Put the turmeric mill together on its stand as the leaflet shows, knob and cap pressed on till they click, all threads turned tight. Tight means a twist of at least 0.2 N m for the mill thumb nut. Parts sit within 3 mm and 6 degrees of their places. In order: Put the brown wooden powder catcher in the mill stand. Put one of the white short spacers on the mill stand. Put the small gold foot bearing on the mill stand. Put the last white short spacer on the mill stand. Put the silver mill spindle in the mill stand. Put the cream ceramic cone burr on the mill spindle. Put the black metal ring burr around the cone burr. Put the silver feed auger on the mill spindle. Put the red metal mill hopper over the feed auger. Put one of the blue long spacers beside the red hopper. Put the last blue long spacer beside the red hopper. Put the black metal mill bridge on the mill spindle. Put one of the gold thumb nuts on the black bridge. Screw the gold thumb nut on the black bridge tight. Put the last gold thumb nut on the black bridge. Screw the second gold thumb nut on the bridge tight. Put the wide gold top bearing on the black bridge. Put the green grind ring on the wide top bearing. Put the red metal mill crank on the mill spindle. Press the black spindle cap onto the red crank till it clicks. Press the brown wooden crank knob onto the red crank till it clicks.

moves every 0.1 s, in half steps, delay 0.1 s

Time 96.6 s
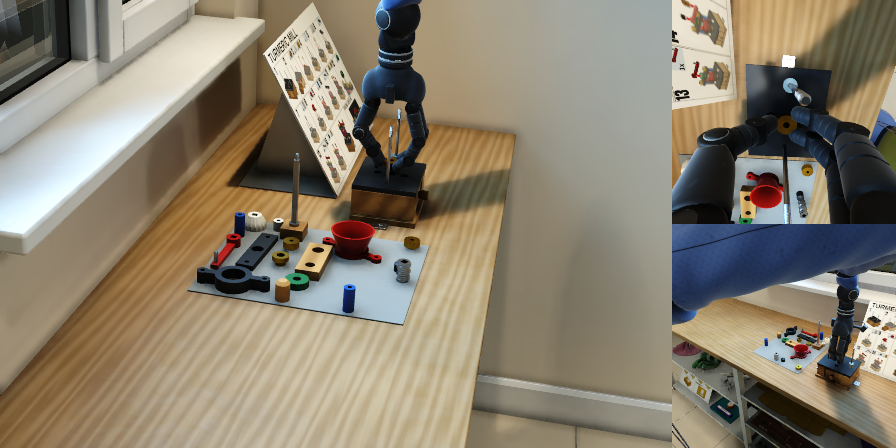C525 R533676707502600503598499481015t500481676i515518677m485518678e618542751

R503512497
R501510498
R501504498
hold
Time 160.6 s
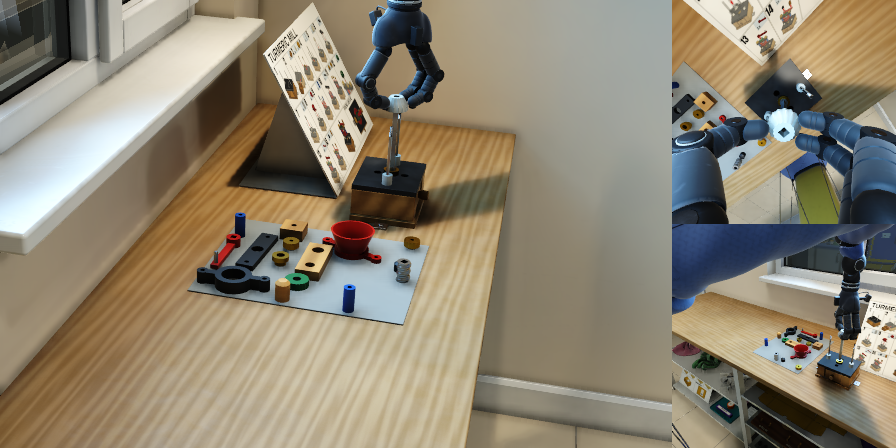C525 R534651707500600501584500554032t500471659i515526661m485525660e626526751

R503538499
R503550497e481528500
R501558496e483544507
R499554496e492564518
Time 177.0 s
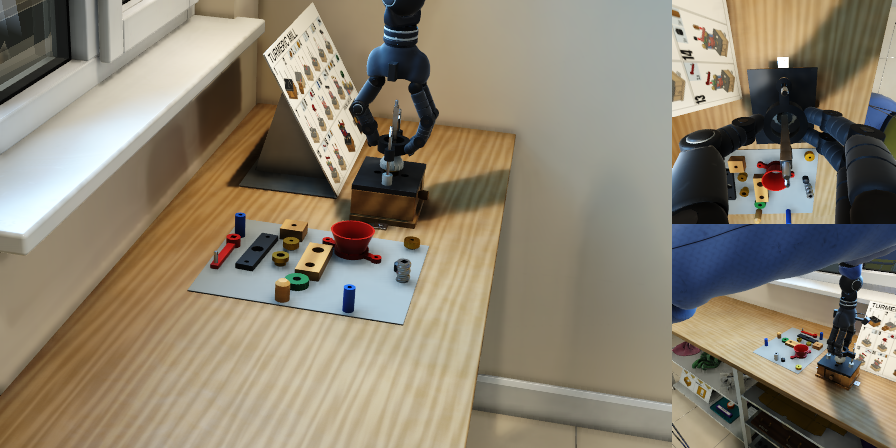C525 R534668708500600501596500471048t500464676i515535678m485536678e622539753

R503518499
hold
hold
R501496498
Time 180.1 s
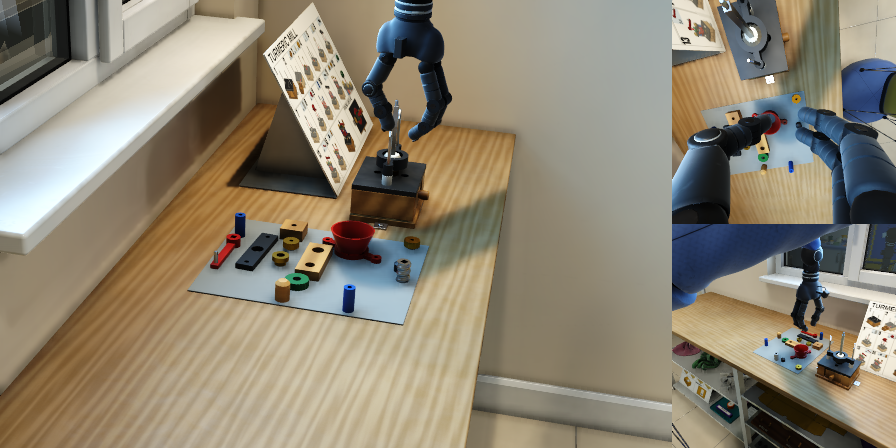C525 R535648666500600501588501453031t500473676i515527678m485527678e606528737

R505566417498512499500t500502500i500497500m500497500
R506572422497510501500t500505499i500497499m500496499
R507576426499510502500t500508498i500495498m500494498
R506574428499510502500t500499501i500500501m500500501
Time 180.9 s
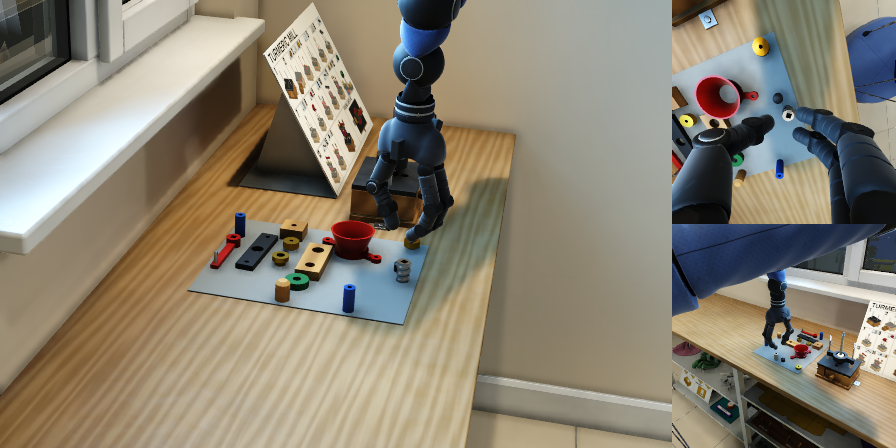C525 R537679636501600500581500441026t500475677i515524678m485524678e584548721

R501514498
hold
hold
hold
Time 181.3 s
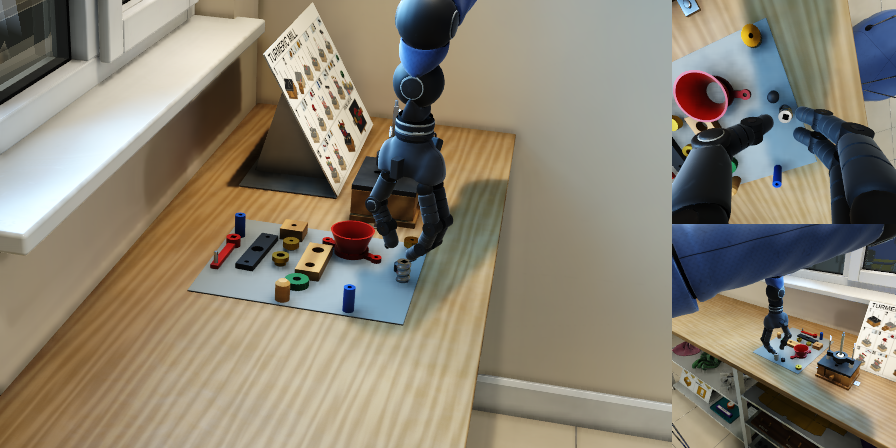C525 R537682636500600500580500441027t500474677i515524678m485524678e583550721

hold
hold
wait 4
R501510498
R501522498
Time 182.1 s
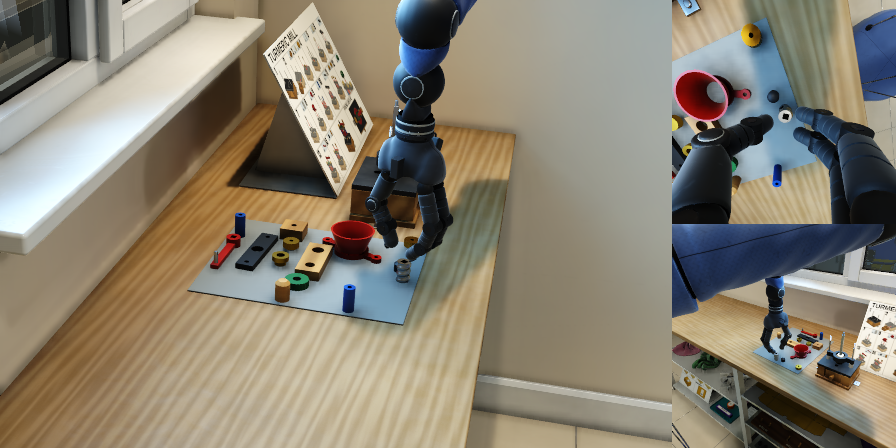C525 R537683636500600500580500441027t500474677i515524678m485524678e583551721

R501534498
R499538497
R501534496
R501524498
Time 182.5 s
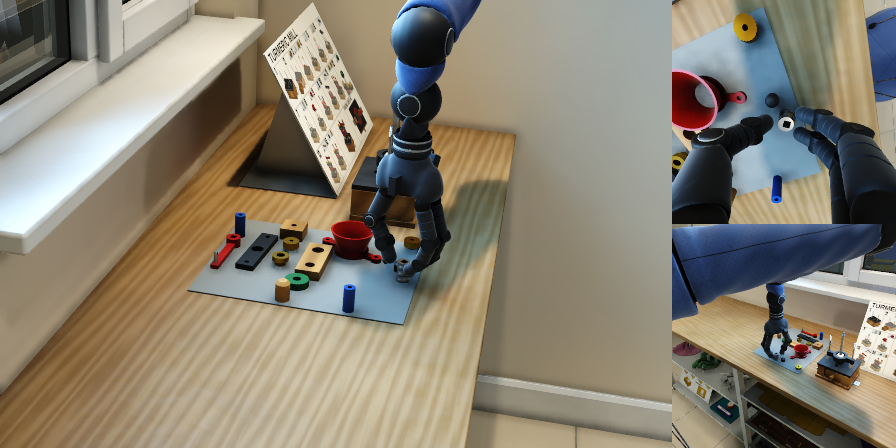C525 R536691636500600500580500441027t500474677i515524678m485524678e582556721

R501512498
hold
hold
Rt500505500i500496500m500496500
Ri500495500m500495500
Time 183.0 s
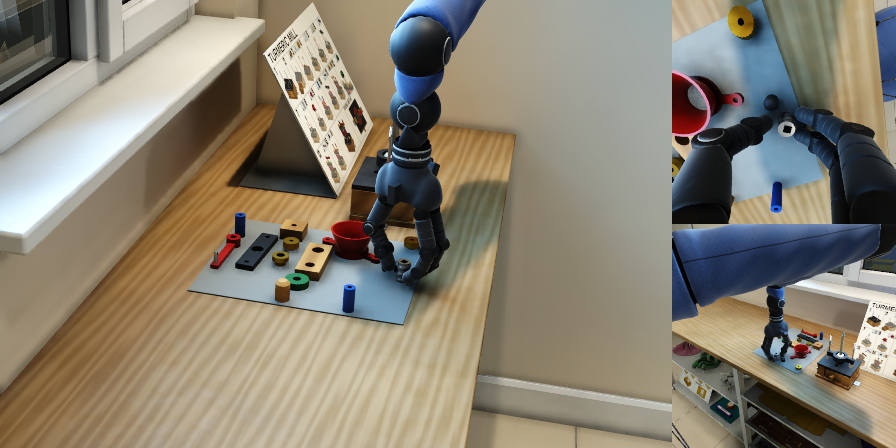C525 R536693636500600500580500441026t500475677i515524678m485524678e581558721

Rt500505500m500495500
Rt500505500i500495500m500495500
Rt500505500i500495500m500495500
Rt500505500i500495500m500494500
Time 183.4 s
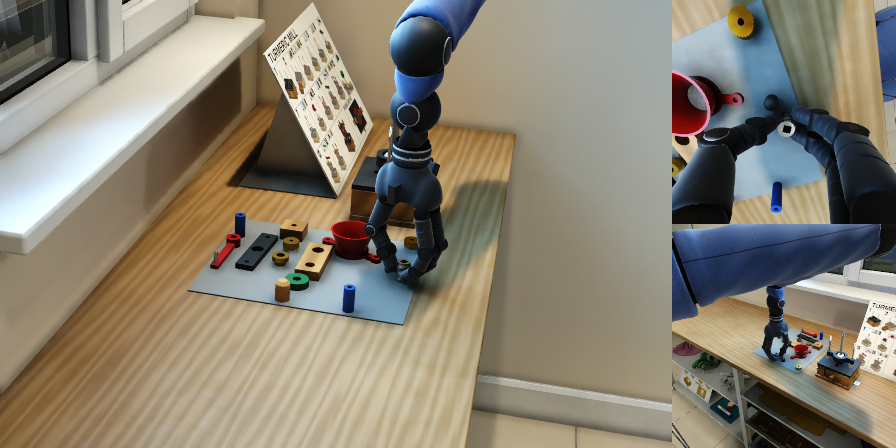C525 R536693636500600500580500441014t500481677i515518678m485518678e581558721

Rt500503499i500498499m500497499
Rt500509496i500494497m500493497
Rt500515493i500489495m500489495
Rt500517492i500487495m500487494
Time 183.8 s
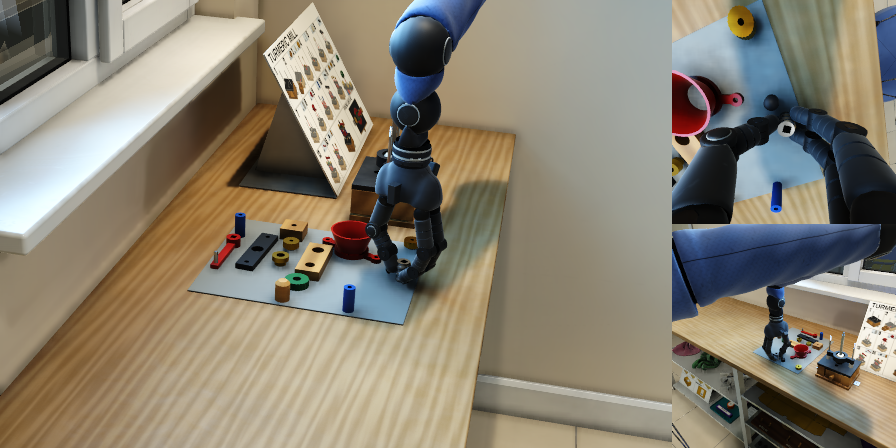C525 R536693636500600500580500441011t500483676i515516677m485516678e581558721

Rt500517492m500486494
Rt500516493
hold
hold
R501486498e502488501
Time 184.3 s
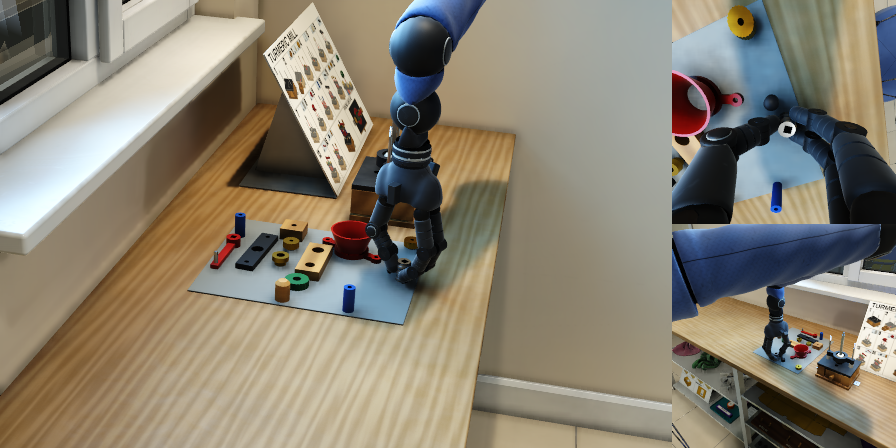C525 R536693636500600500580500441010t500484676i515516677m485516678e581558721

R502468501
R501444509500498500500
R500426525500494500500
R499424552500488500500
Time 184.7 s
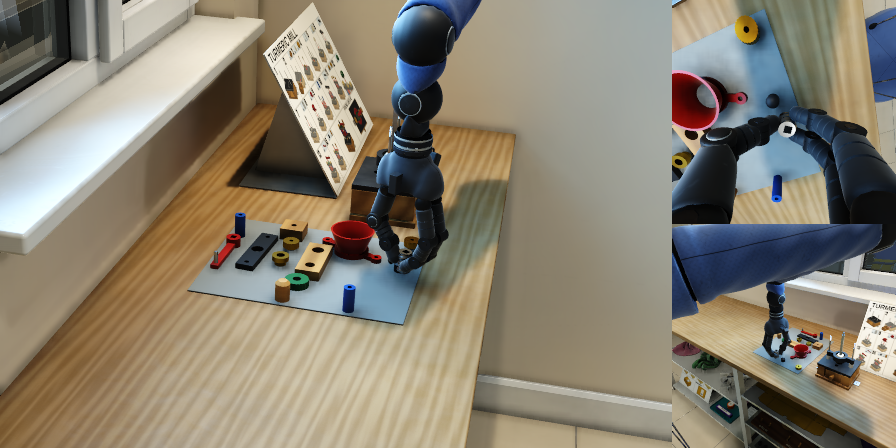C525 R536685637499600500581500442010t500484676i515516677m485516678e585550723

R497430575501482498500e553452548
R498436586499478497500e560450548
R495438587499478497500
R495440587501478498500
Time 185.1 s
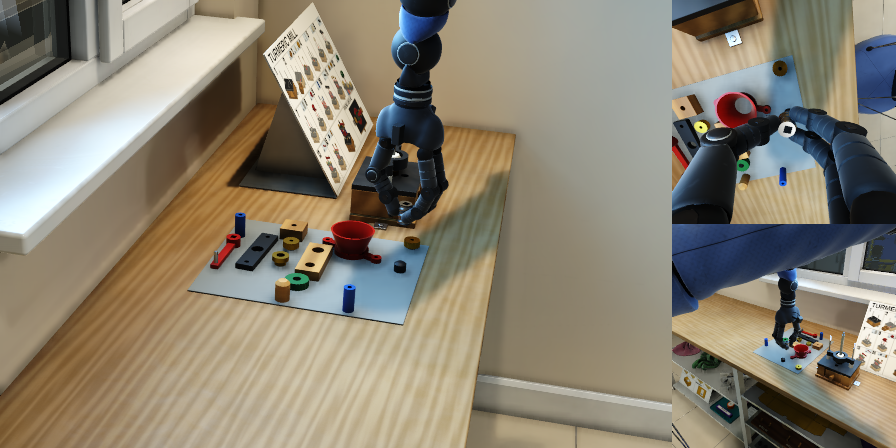C525 R536670654500600499589500453010t500484676i515516677m485516678e598539734

R495438587501478498500
R498438586501478498500
R499438589501478496500e553462529
R497438588501478498500e551462524
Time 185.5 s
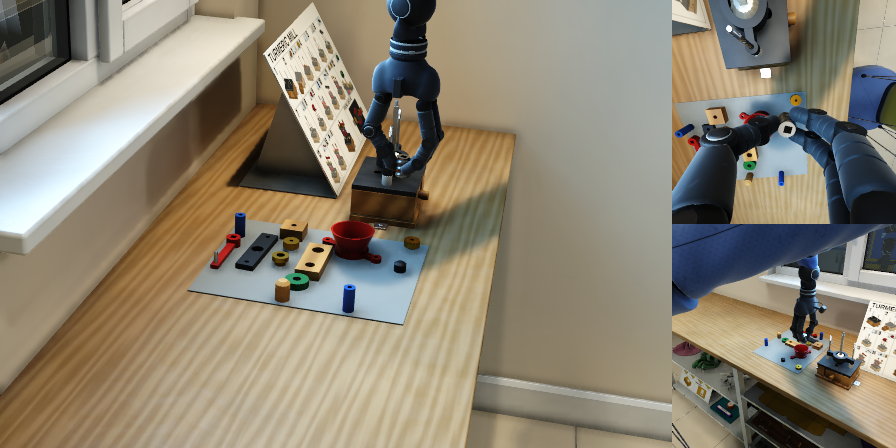C525 R535658673501600499595498469010t500484676i515516677m485516678e610531742

R496438585501478498500e549466523
R498438586503480499500e546470520
R498438586503480499500e542472514
R497442582501480498500e537474511
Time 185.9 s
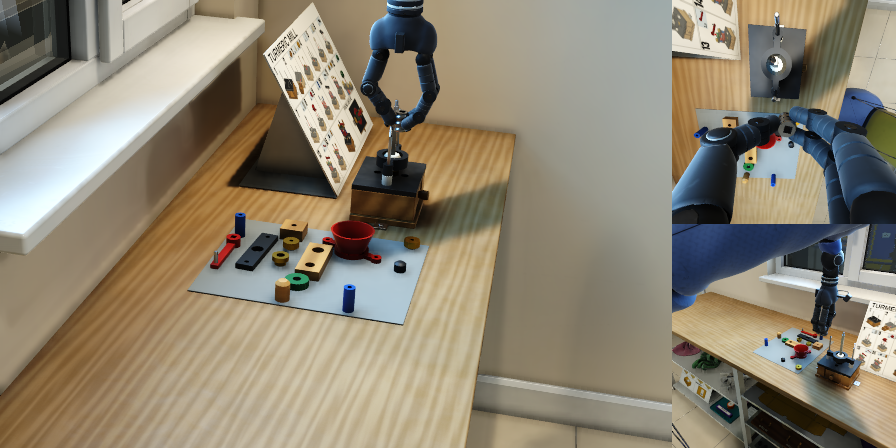C525 R534645693502600499599497484010t500484676i515516677m485516678e622524747

R497450571501482498500
R498474548503488499500
R500496523503494499500
R500504506
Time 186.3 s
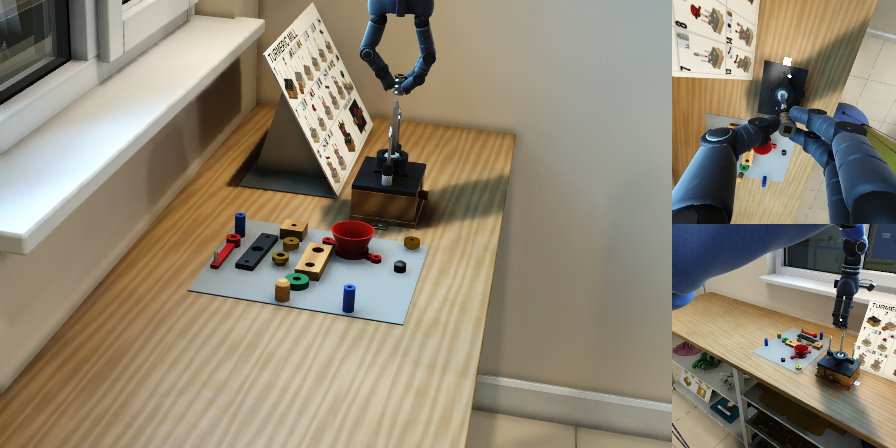C525 R534637706504600500600496496010t500484676i515516677m485516678e626521749

hold
hold
hold
hold
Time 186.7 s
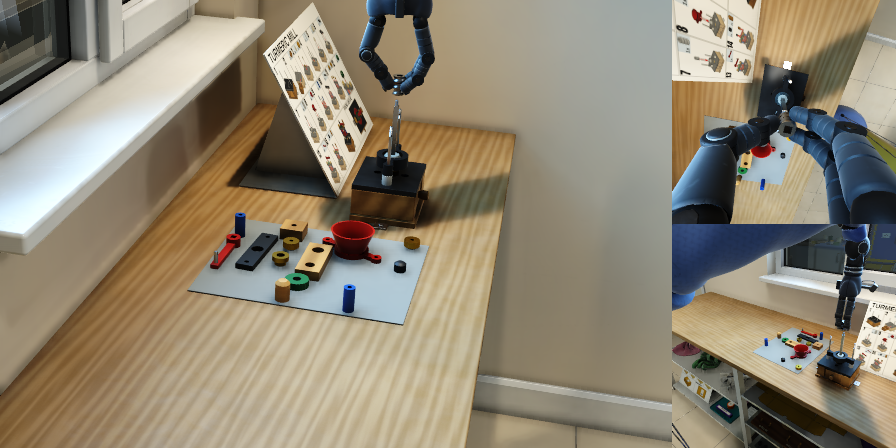C525 R534638707504600500600496496010t500484676i515516677m485516678e626521749

hold
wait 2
R500504500502496501500
R500512500502492501500
R500516500
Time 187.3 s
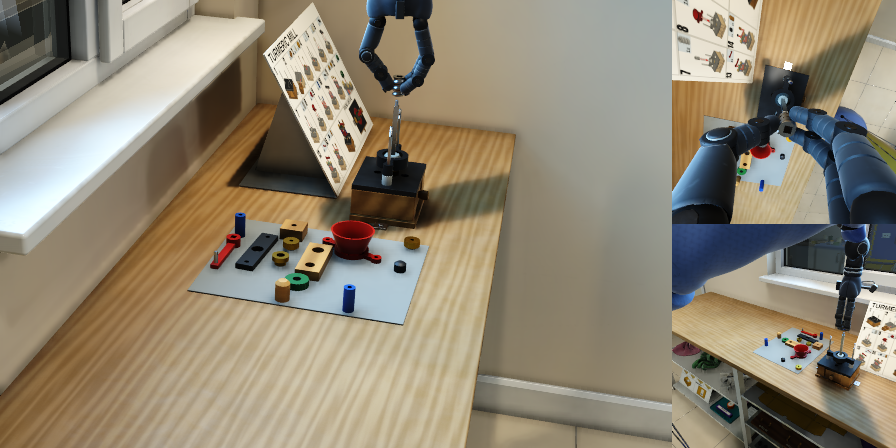C525 R533640707504600501600496499010t500484676i515516677m485516678e625521748

R501514498
R501512498
R501512498
R501512496
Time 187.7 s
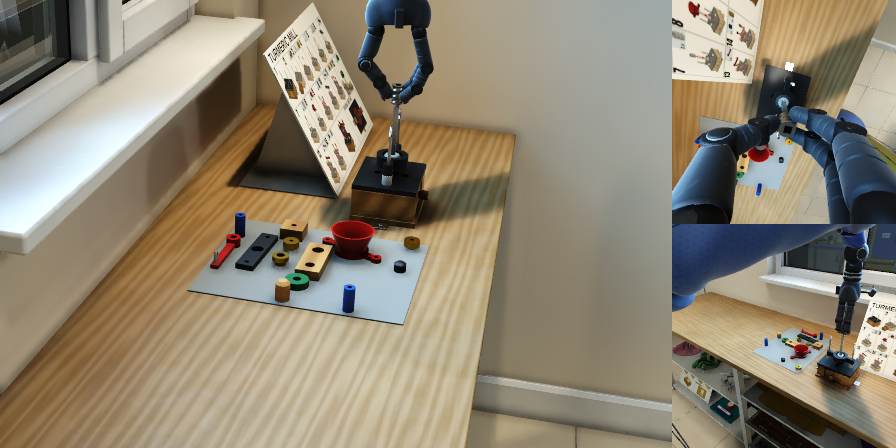C525 R533643708504600501600496500010t500484676i515516677m485516678e625523749

R503510497
R503506497
R501500498
hold
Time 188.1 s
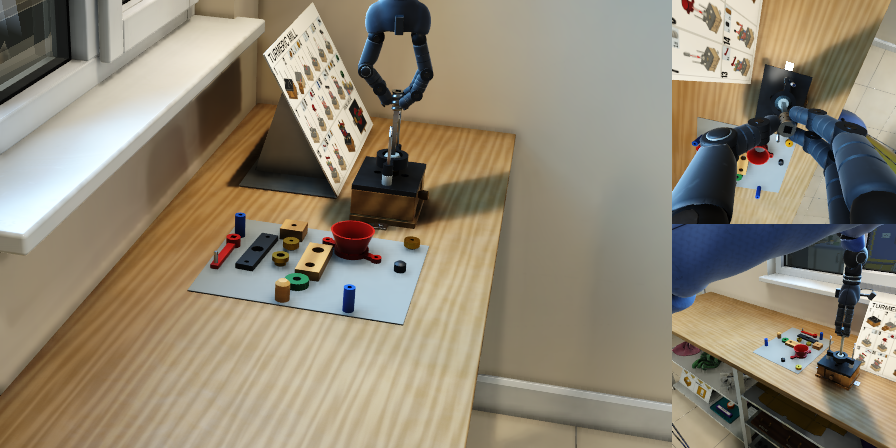C525 R533646708504600501600496499010t500484676i515516677m485516678e624525749

hold
hold
R501504496
R501514496
R503528499
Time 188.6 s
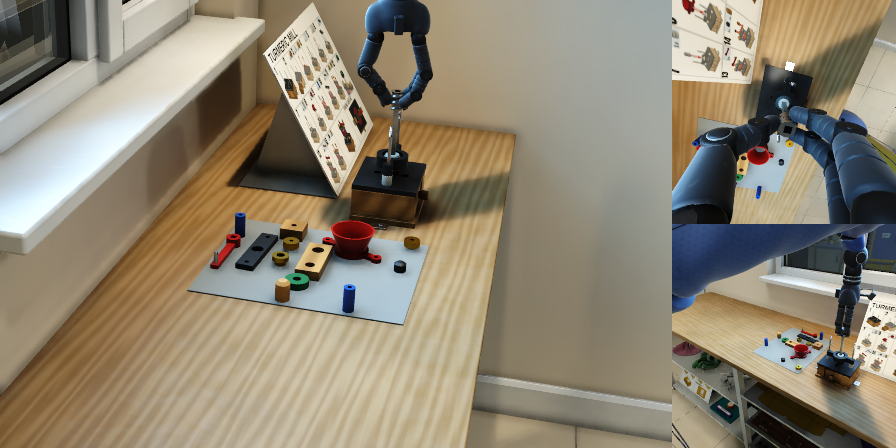C525 R533647707504600501600496499010t500484676i515516677m485516678e624526749

R503538499e489520502
R503548499
R501554496
R501554498
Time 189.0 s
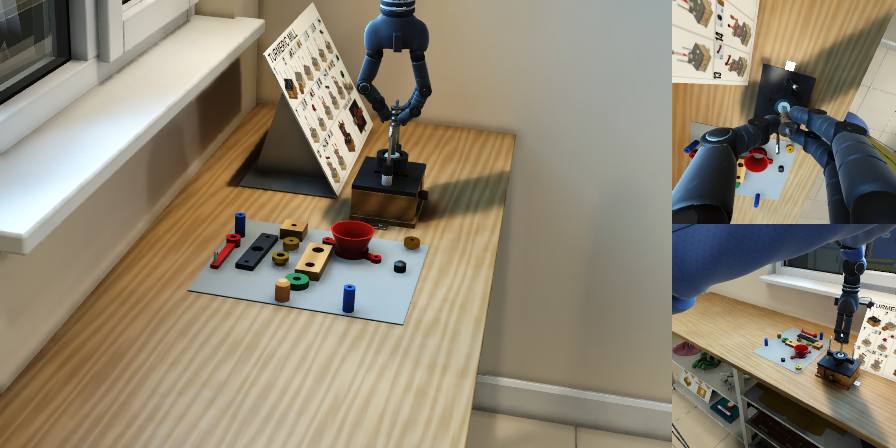C525 R533656708504600501600496499010t500484676i515516677m485516678e621531750

R503548499
R501534498
R501520496
R501506496
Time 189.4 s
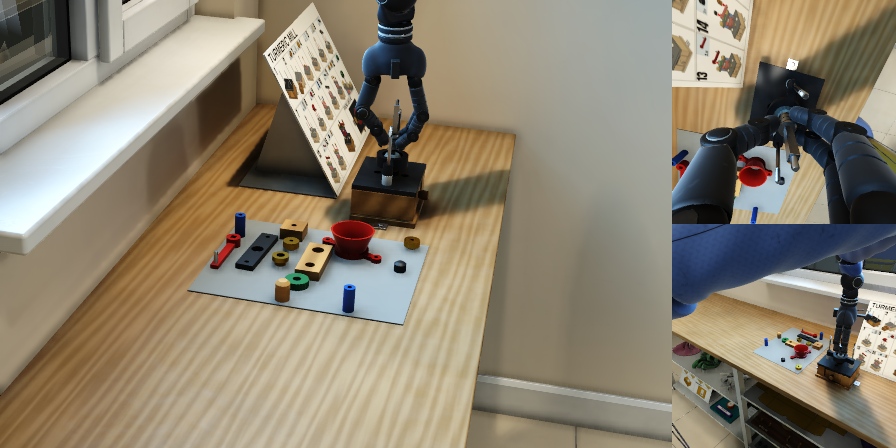C525 R533666708504600501600496499010t500484676i515516677m485516678e619536750

hold
hold
R501498498t500512496i500490497m500489496
Rt500504499i500497499m500496499
Rt500499500i500501500m500501500
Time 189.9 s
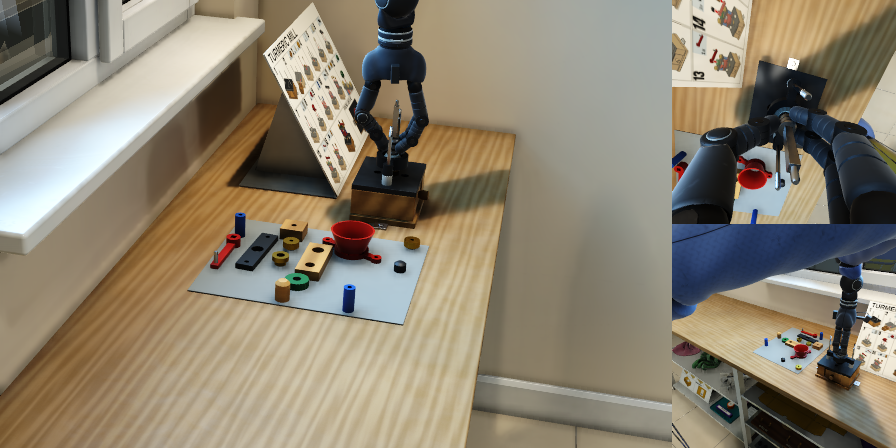C525 R533667708504600501600496499010t500484676i515516678m485516678e619536751

Rt500498500i500502500m500502500
Rt500497500i500503500m500503500
Rt500496500i500504500m500504500
Rt500494500i500506500m500505500
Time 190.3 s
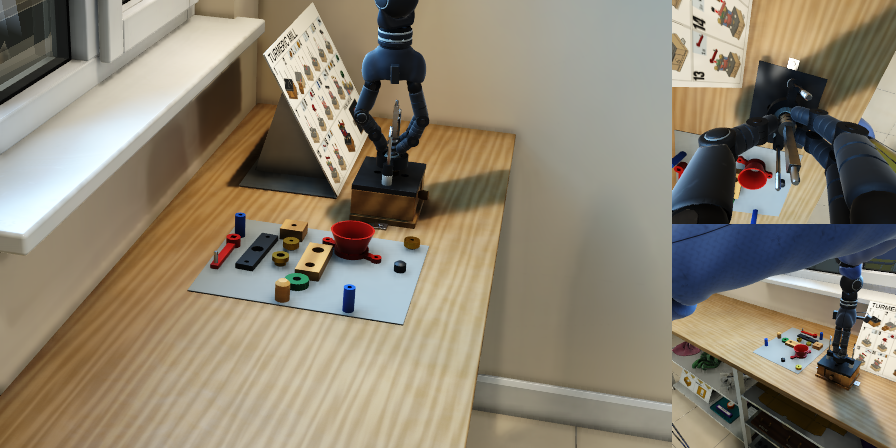C525 R533667708504600501600496499016t500481677i515519678m485519678e619536751

Ri500504500
hold
hold
hold
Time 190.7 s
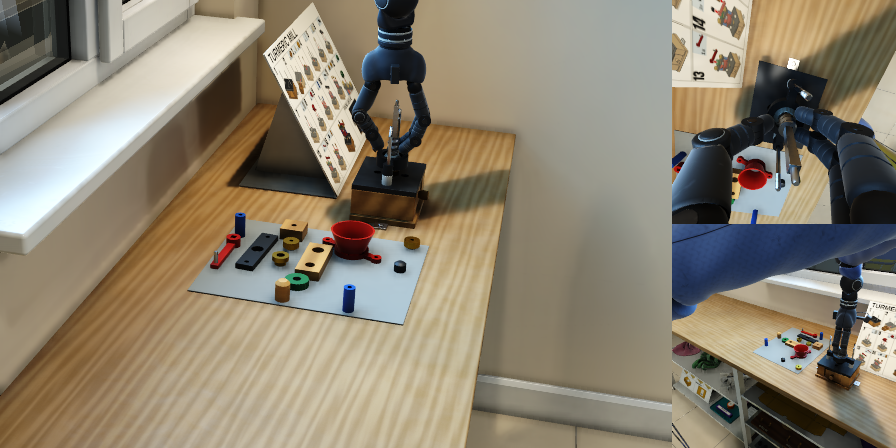C525 R533667708504600501600496499026t500475677i515523678m485523678e619536751

hold
R503484499
R503466497e504480495
R503440492
R501420485t500496500i500504500m500504500
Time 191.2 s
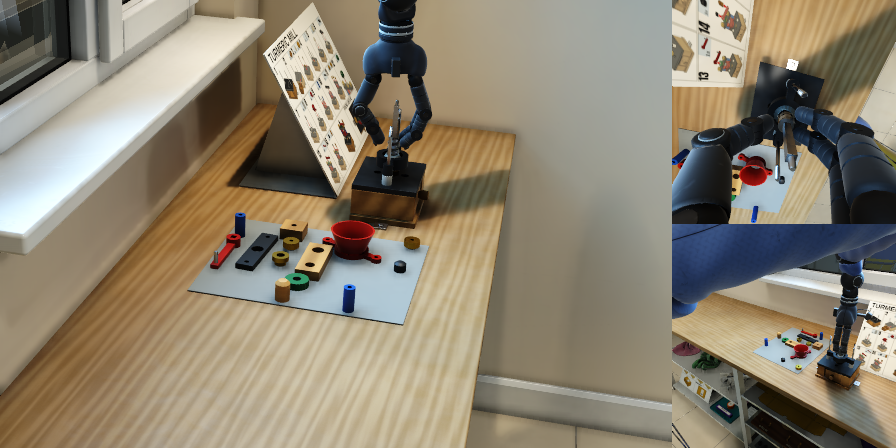C525 R533660707504600501600496499026t500475677i515523678m485523678e621532750

R502422475500494500500t500487500i500513500m500513500
R506440464500488500500t500479500i500521500m500520500
R506462453500478500500t500478500i500523500m500523500
R506478445500468500500i500516500
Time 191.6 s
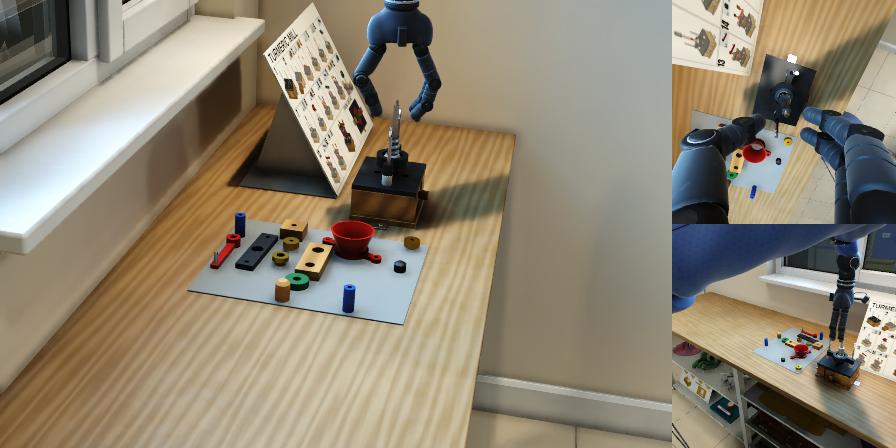C525 R534648700503600501600497509062t500457677i515541678m485541678e622525748

R507492437500464500500t500492500e478484478
R510502429500464500500
R508510429497462501500
R503518431497462501500
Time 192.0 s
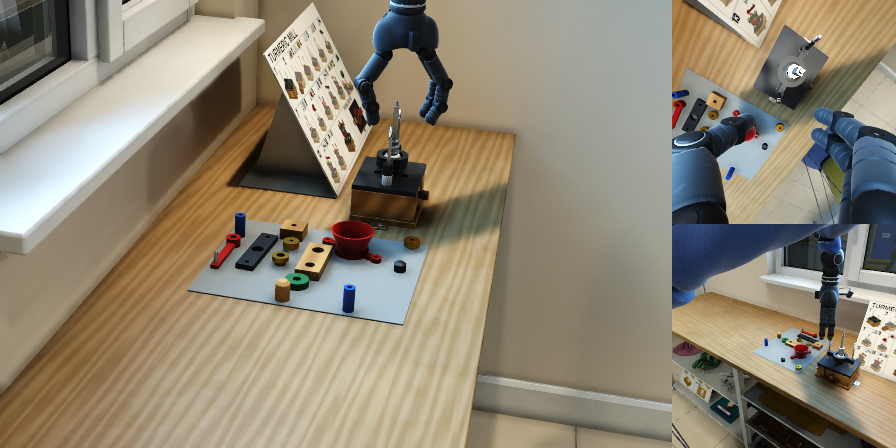C525 R536648687502600502593498536078t500449677i515549678m485550678e617522743

R495524435497464501500
R488530437500464500500e454510469
R480538442499464502500e450514466
R472546446497462501500
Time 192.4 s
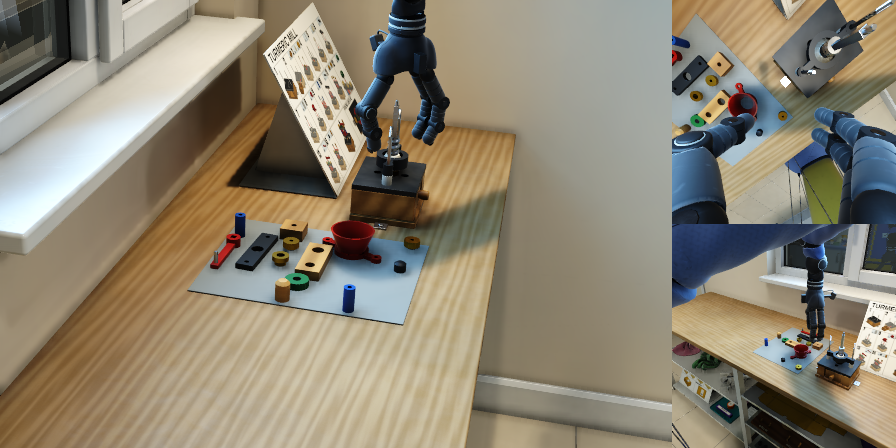C525 R533655673501600502580498560078t500449677i515550678m485550678e607523736

R466552452497462501500
R460558457497464501500
R455560459497464501500
R454562461499464502500
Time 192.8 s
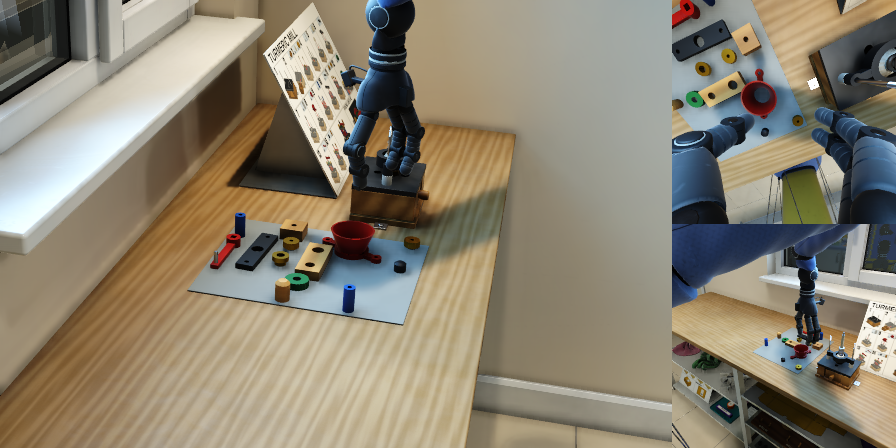C525 R524668664501600501560499580078t500449677i515550678m485550678e595530727

R459562465499466504500e450536460
R466560469499472504500
R481548481499484502500
R494532494499494502500
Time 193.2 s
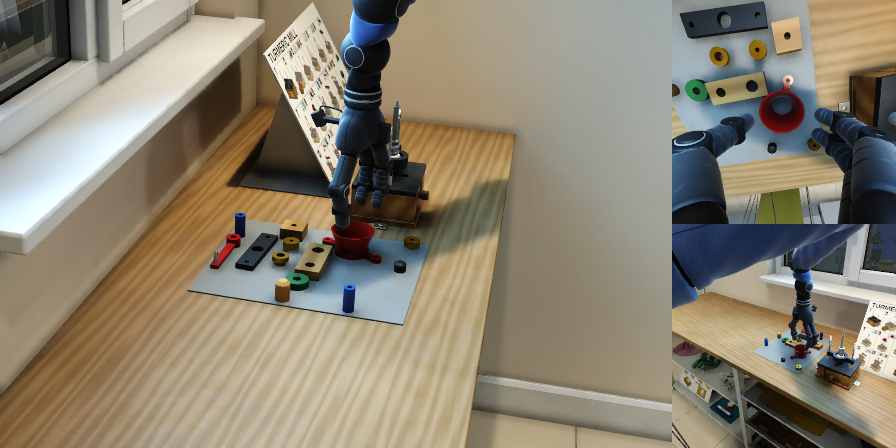C525 R517681658501600501543499590078t500449677i515550678m485550678e585537720

R499514497
hold
hold
hold
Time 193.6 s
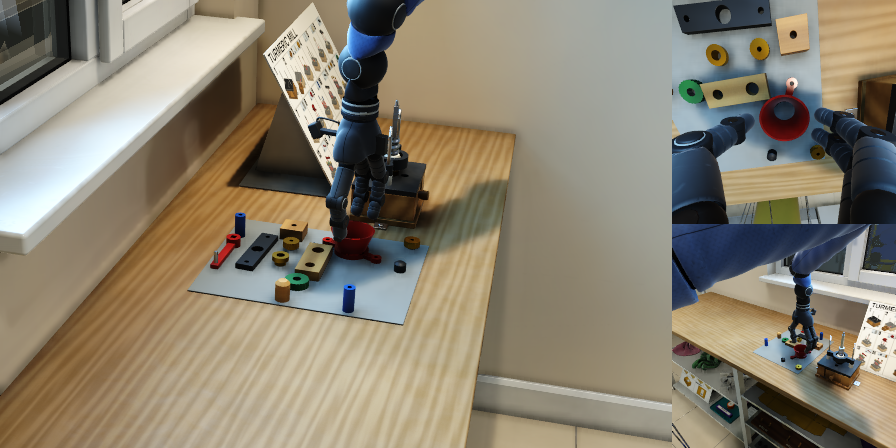C525 R516683658500600500542500591078t500449677i515550678m485550678e585539720

hold
hold
R503498499
hold
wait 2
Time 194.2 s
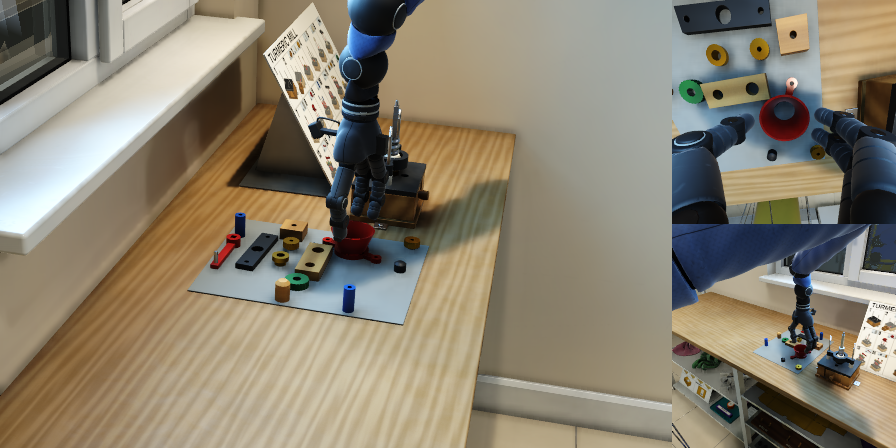C525 R516683658499600500542500591078t500449677i515550678m485550678e585539720

R501508496
R501522496500502500500
R503534497
R501536498
R501532498
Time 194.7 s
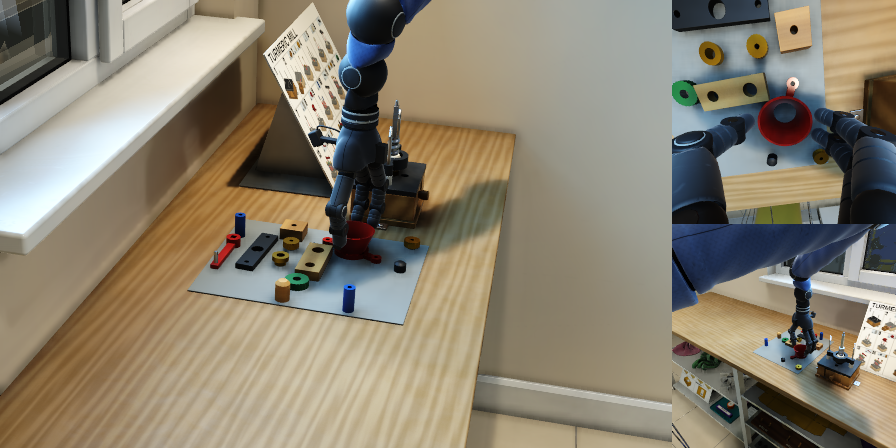C525 R517689658500600500543500590078t500449677i515550678m485550678e584544720

R501524498
R503512497
hold
hold
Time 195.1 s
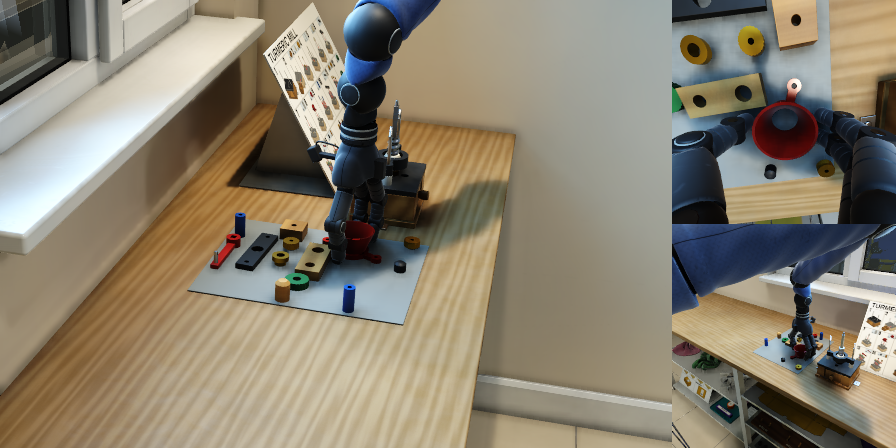C525 R517694658500600500543500590078t500449677i515550678m485550678e583546720

R501498498t500504500i500496500m500496500
Rt500512500i500488500m500488500
Rt500512500i500488500
Rt500512500i500488500m500488500
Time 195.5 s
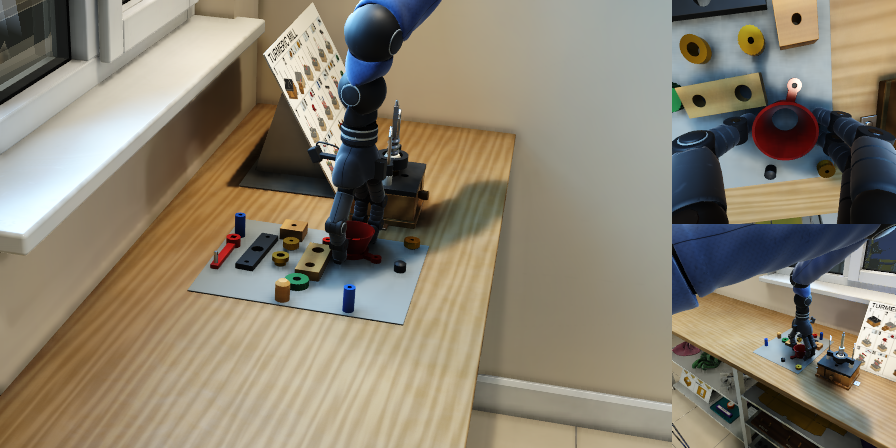C525 R517694658500600500543500590061t500458677i515541678m485541678e583546720

Rt500512500i500488500m500488500
Rt500502500i500498500m500498500
Rt500505498i500496499m500497499
Rt500510497i500492498m500494498
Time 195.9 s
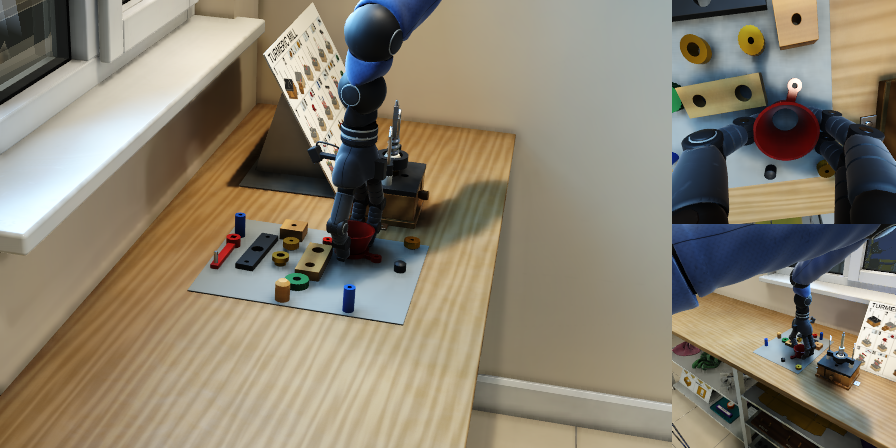C525 R517694658500600500543500590048t500464677i515535678m485535678e583546720

Rt500513496i500489497m500490497
hold
Rt500514497i500487497m500489498
Rt500513497
hold
R501496498
R501486498
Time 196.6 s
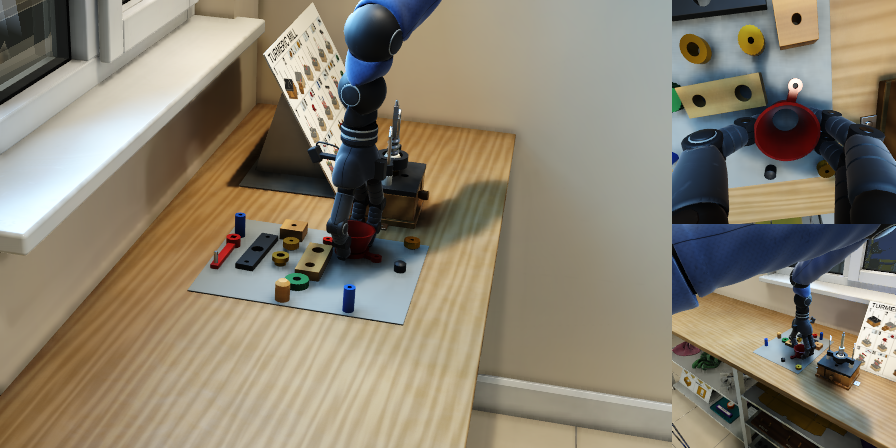C525 R517694658500600500543500590044t500467676i515534678m485533678e583546720

R503470499
R503444503500502500500
R505420510500506500500e522452510
R509406524500518500500e532448517
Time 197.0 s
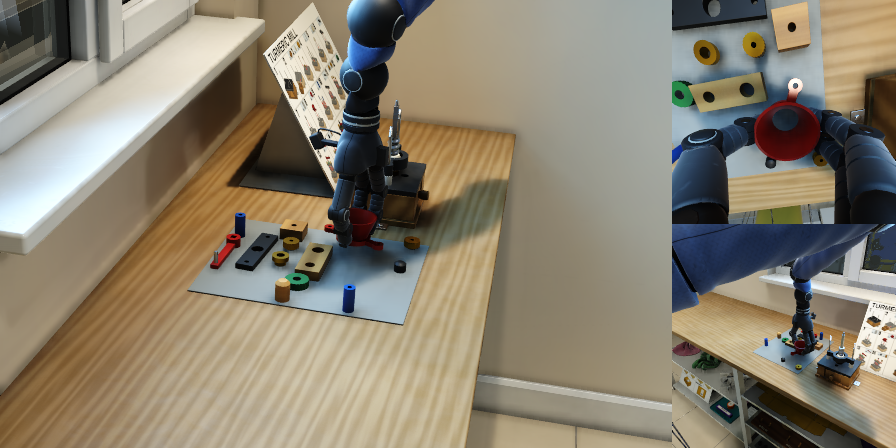C525 R517683659499600500545501589044t500467676i515534678m485533678e586539721

R515406537501528498500e543452530
R516408546501532498500
R517406548501532498500
R518404546503534499500
